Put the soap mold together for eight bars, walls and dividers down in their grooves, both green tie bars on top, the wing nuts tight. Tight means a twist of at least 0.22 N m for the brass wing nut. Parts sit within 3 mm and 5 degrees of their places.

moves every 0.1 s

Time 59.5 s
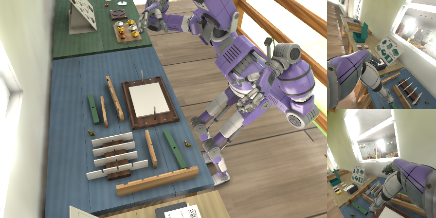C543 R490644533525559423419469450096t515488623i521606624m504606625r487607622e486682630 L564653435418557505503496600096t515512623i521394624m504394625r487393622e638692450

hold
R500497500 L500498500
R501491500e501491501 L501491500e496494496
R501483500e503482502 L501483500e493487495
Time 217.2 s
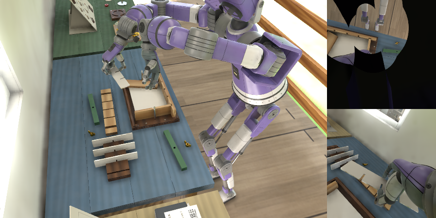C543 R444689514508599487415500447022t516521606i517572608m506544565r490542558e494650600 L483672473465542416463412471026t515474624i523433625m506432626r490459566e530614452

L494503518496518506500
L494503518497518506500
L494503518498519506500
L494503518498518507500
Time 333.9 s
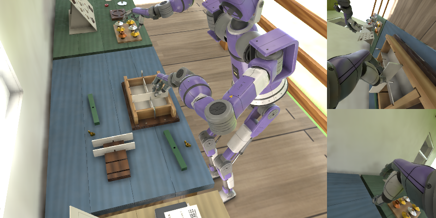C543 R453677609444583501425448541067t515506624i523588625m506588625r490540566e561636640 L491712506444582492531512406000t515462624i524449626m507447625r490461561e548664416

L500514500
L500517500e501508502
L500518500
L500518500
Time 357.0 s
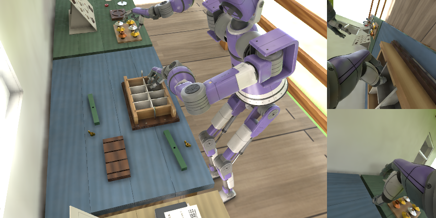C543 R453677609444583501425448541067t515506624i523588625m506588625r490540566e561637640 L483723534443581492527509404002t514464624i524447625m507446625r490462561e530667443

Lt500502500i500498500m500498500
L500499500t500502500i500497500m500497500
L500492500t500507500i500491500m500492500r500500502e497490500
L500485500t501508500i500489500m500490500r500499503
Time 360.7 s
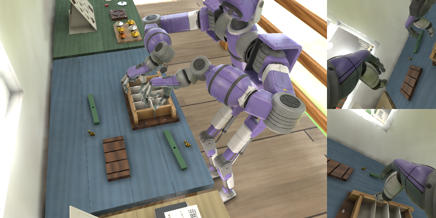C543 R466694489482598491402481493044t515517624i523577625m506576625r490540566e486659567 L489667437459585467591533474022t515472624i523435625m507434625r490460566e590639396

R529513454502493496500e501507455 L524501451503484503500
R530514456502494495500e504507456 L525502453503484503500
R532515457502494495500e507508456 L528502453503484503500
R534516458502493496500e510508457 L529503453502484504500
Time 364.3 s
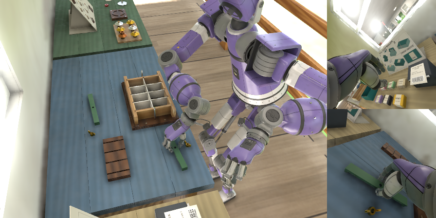C543 R512732440500600500406500465019t515529624i524563625m506563625r490540563e507678519 L550677363479583448565552555022t515472624i523435625m507434625r490460566e652649415

R500488500r500500497
R500483500r500500497
R500481500
R500487500r500501497
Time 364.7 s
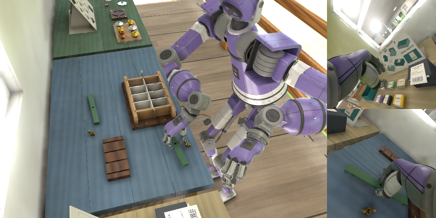C543 R512726440500600500406500465019t515528624i524562625m506563625r490540559e506676519 L550677363479582448565552555022t515472624i523435625m507434625r490460566e652649415

hold
hold
Rr500499502
hold
hold
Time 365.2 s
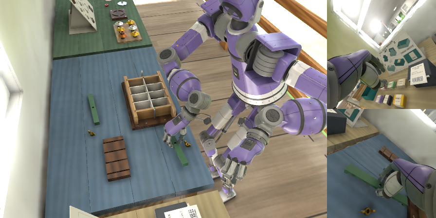C543 R512725440500600500406500465019t515528624i524562625m506563625r490540559e506675518 L550677363479583448565552555022t515472624i523435625m507434625r490460566e652649415

Rr500499502
hold
Rr500499501
Rr500499501
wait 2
R500486500
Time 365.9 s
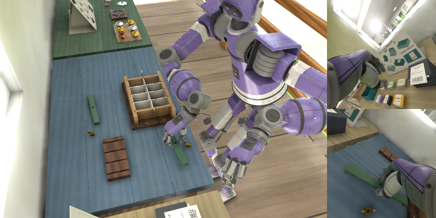C543 R512725440500600500406500465019t515528624i524562625m506563625r490539561e506675518 L550677363479583448565552555022t515472624i523435625m507434625r490460566e652649415

R499472501
R498459505500498500500e488474502
R496454512500495500500e482469509
R491459525500490500500e475476526
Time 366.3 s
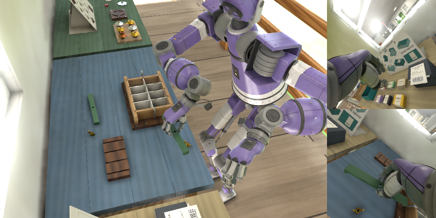C543 R511707443500600500408500460019t515528624i524562625m506563625r490539561e501667520 L551677363479583448565552555022t515472624i523435625m507434625r490460566e652649415

R486471539500486500500e472487543
R482481548500483500500e471491558
R482487551500481500500e476493565
R482492552500481499500e482495570
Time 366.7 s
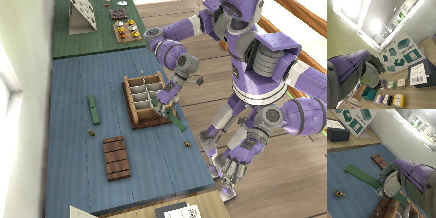C543 R503700462499600499421499439019t515528624i524562625m506563625r490539561e490662541 L550677364478582448565552555022t515472624i523435625m507434625r490460566e652649415

R482493552501481499500e488495573
R481494553501481499500e495494576
R482496553500481500500e503493576
R482497552500481500500e510491576
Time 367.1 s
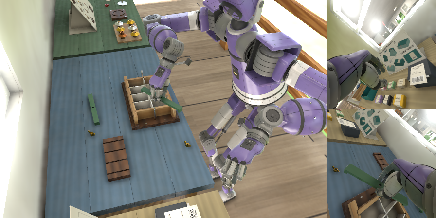C543 R496698484500600499441499419019t515528624i524562625m506563625r490539561e487660572 L550677363478583448565552555022t515472624i523435625m507434625r490460566e652649415

R482498553500480499500
R482499551500481499500
R481501552500481499500
R481503553500481499500
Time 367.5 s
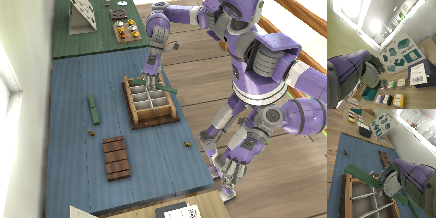C543 R488697506501600499465499406019t515528624i524562625m506563625r490539561e496656601 L550677363478582448565552555022t515472624i523435625m507434625r490460566e652649415

R481503552500481500500
R481505552500480500500
R482506551500480500500
R481507552500481499500
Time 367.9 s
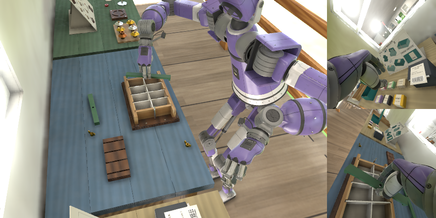C543 R480700527501600499493499400019t515528624i524562625m506563625r490539561e508653618 L550677363478582448565552555022t515472624i523435625m507434625r490460566e652649415

R482509551500481499500
R482510550500481500500
R483512548501481500500
R487515538501485500500
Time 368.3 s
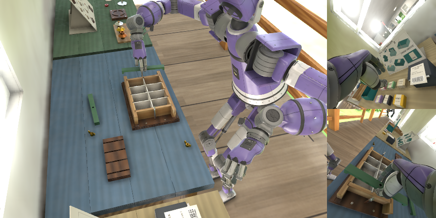C543 R472704548502600499518499402019t515528624i524562625m506563625r490539561e514652624 L551677363479582448565552555022t515472624i523435625m507434625r490460566e652649415

R492518525501490500500e500500500
R496513512501495500500
hold
hold
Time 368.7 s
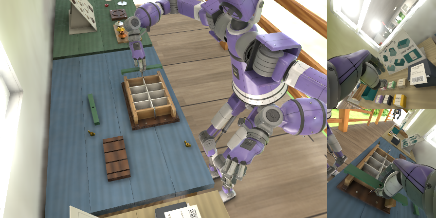C543 R470708552502600499525499403019t515528624i524562625m506563625r490539561e514652624 L550677363479583448565552555022t515472624i523435625m507434625r490460566e652649415

hold
R500503500
R500506500501500500500
R500508500
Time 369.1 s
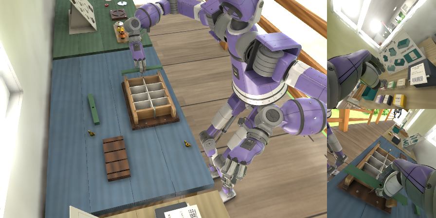C543 R471709552502600500525500403019t515528624i524562625m506563625r490539561e514653623 L550677363479583448565552555022t515472624i523435625m507434625r490460566e652649415

R500509499
R500512500
R500514500
R500513500
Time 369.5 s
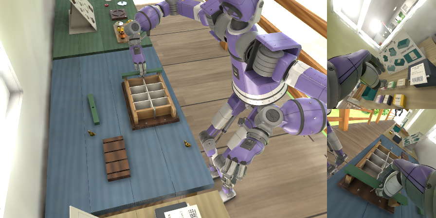C543 R470715552502600500525500403019t515528624i524562625m506563625r490539561e514654623 L550677363479583448565552555022t515472624i523435625m507434625r490460566e652649415

R500510500
R500505500
Rr500499501
Ri499496499
Rr500499501
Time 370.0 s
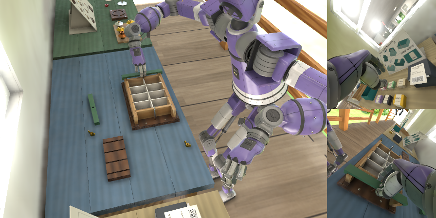C543 R470716552502600500525500403019t515528624i524562625m506563625r490538562e514655623 L551677363479582448565552555022t515472624i523435625m507434625r490460566e652649415

R500502500t501511497i500497499m500495498
Rt500504499i500499499m500498499
R500503500t500499500i500501500m500501500
R500502500t500499500r500501499
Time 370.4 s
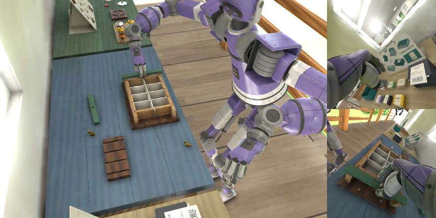C543 R470717552502600500525500403021t515527624i524562625m507563625r490537562e513655623 L551677363479583448565552555022t515472624i523435625m507434625r490460566e652649415

R500499500t500499500i500503501m500502500
R499488500501501500500t500499500i500504501m500503500
R497476497500503500500t500495500i500509500m500507500r500500501
R489471490500508500500t500490500i500512500m500511500r500501503
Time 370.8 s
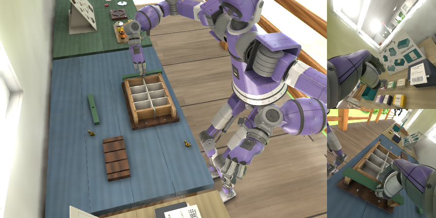C543 R470712552502600500523500403027t515524624i524567626m507567625r490538562e514654623 L550677363479583448565552555022t515472624i523435625m507434625r490460566e652649415

R480474483500514500500t500493500
R474480479500518500500r500501503
R473487478500519500500r500501502
R473491478500520501500e486498487
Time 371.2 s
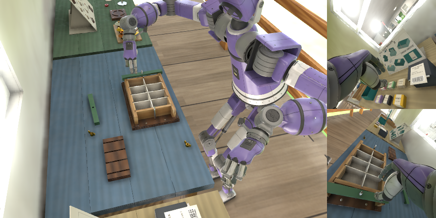C543 R462704545502600500503500400043t515518624i524576626m507576625r490539565e509654619 L550677363479583448565552555022t515472624i523435625m507434625r490460566e652649415

R474493478500519501500
R474494478500519501500
R473496477500520501500
R473497477500520501500
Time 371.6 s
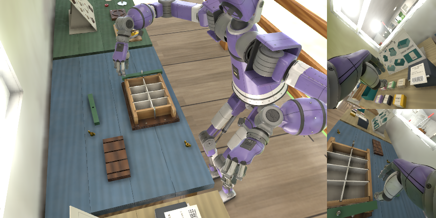C543 R449701534502600500471500404044t515517624i524576626m507576625r490540566e503653612 L550677363479583448565552555022t515472624i523435625m507434625r490460566e652649415

R473498478500519501500
R473499477500519501500
R473501477500519501500
R473502478500519501500e485498476
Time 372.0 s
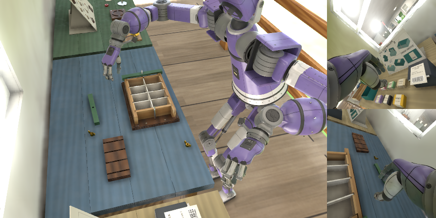C543 R438700524502600499446500416044t515517624i524576626m507576625r490540566e496654603 L550677363479583448565552555022t515472624i523435625m507434625r490460566e652649415

R472503478500520501500e485497474
R473505478501520501500
R474507478501519501500
R473507477501520501500
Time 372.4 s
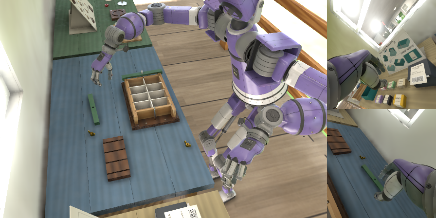C543 R428702516501600500427501432044t515517624i524576626m507576625r490540566e490654590 L550677363479582448565552555022t515472624i523435625m507434625r490460566e652649415

R473509478500519501500
R473512478500519501500
R475517480501518501500
R480527483501515501500
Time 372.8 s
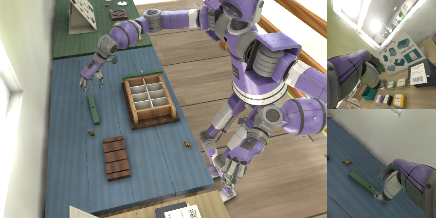C543 R416706505501600499410500457044t515517624i524577626m507576625r490540566e486656574 L551677363479582448565552555022t515472624i523435625m507434625r490460566e652649415

R487535489501510501500
R493537495e501514482
R497531499500502501500e501512490
R500519501e501507497
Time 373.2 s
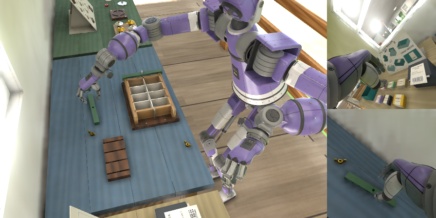C543 R412720502500600500406500466044t515517624i524577626m507576625r490540566e486661565 L550677363479583448565552555022t515472624i523435625m507434625r490460566e652649415

hold
hold
hold
hold
hold
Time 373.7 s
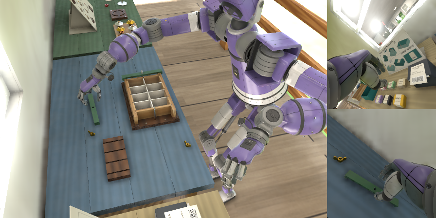C543 R412722502500600500406500466044t515517624i524577626m507576625r490540566e487662565 L550677363479583448565552555022t515472624i523435625m507434625r490460566e652649415

R499508500t500505500i500494500m500496500
R499515501
R499519501t500505500i500494500m500496500
R499517501t500504500i500494500m500496500
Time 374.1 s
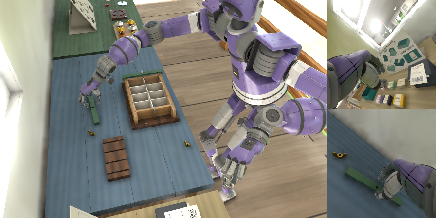C543 R412727503500600500406500466035t515522624i524571626m507572625r490540566e487664564 L550677363479583448565552555022t515472624i523435625m507434625r490460566e652649415

R500517500t500504500i500494500m500496500
R500514500t500504500i500494500m500496500
R500508500t500504500i500494500m500496501
Rt500504500i500494500m500496501
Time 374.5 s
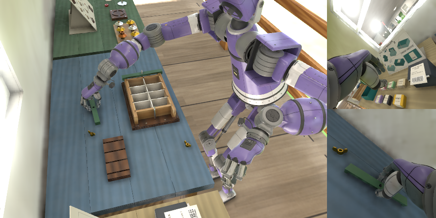C543 R412732503500600500406500466024t515526624i524563626m507567625r490540566e488667562 L550677363479583448565552555022t515472624i523435625m507434625r490460566e652649415

Rt500504500i500498500m500495500
Rt500499500m500494500
R500501500501500499500m500494500
Rt500505499i499495499m500499499
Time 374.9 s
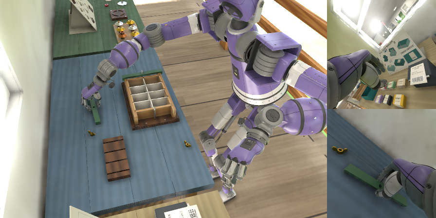C543 R412732503501600500406501466022t515525625i524562626m507562626r490540566e488667562 L551677363479582448565552555022t515472624i523435625m507434625r490460566e652649415

R500500500500500500500t501513497i499493498m500498498r500500498
R500499500t502518495i499492497m499496497r500500497
R500494500t502517495i499491497m499494497
R500488500t502516496r500500497
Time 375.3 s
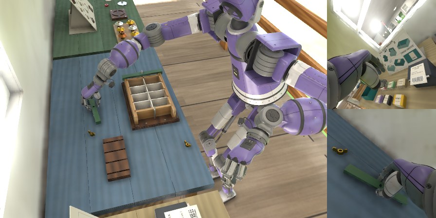C543 R412731503500600500406500466019t515528624i524562626m506563625r490540563e488667562 L550677363479583448565552555022t515472624i523435625m507434625r490460566e652649415

R500483500r500500497
R500481500
R500487499r500500497
R500495500
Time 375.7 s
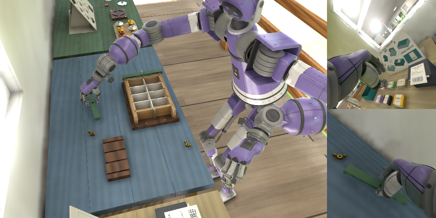C543 R412725503500600500406500466019t514528624i525561626m506563625r490540559e487664564 L551677363479582448565552555022t515472624i523435625m507434625r490460566e652649415

Ri498491497r500501497
hold
Rr500499502
Ri498492498r499499502
hold
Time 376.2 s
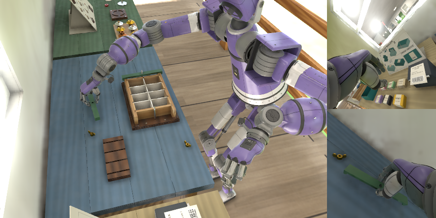C543 R412725503500600500406500466019t514528624i524562626m506563625r490540559e487664564 L550677363479582448565552555022t515472624i523435625m507434625r490460566e652649415

Rr500499502
hold
Rt502515496
Rr500499501
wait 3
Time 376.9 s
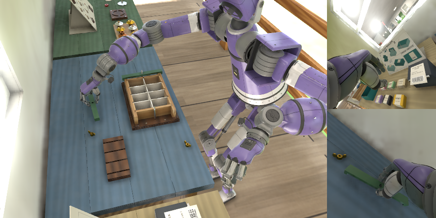C543 R412725503500600500406500466019t515528624i524562626m506563625r490538562e487664564 L550677363479583448565552555022t515472624i523435625m507434625r490460566e652649415

R500486500
R500472499
R503458499500498500500e496478510
R508453498500495500500e496476513
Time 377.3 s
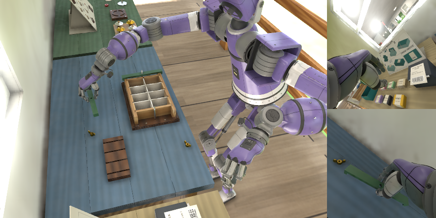C543 R413715502500600500406500465019t515528624i524562626m506563625r490538562e486659566 L550677363479583448565552555022t515472624i523435625m507434625r490460566e652649415

R517457495500490500500e499480518
R528470492499485499500e501488521
R534481490499482499500
R535487490500481499500
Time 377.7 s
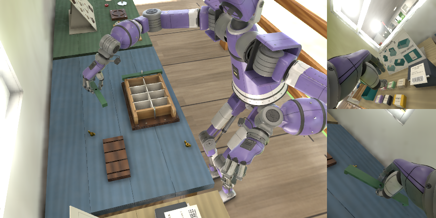C543 R421702500500600500413500451019t515528624i524562626m506563625r490538562e486653575 L550677363479583448565552555022t515472624i523435625m507434625r490460566e652649415

R534491490500481499500
R535493490499480499500
R535495490499480499500
R536496489499480499500
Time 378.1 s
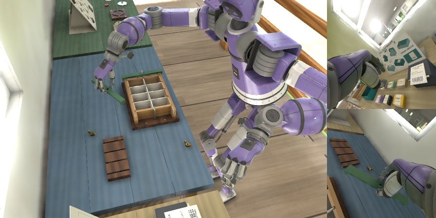C543 R437698496500600499432500426019t515528624i524562626m506563625r490538562e487653581 L550677363479583448565552555022t515472624i523435625m507434625r490460566e652649415

R535497490499481499500
R535499489500481499500e502499507
R534500490500481499500
R535500489500481499500
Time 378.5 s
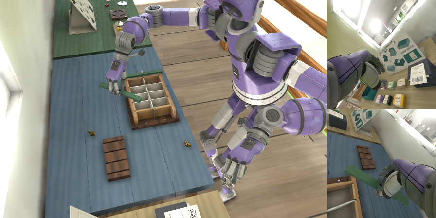C543 R452697492501600499455500411019t515528624i524562626m506563625r490538562e488653584 L550677363479583448565552555022t515472624i523435625m507434625r490460566e652649415

R535502490499481498500
R535504490499481498500
R535505490500480499500
R534505489500481499500
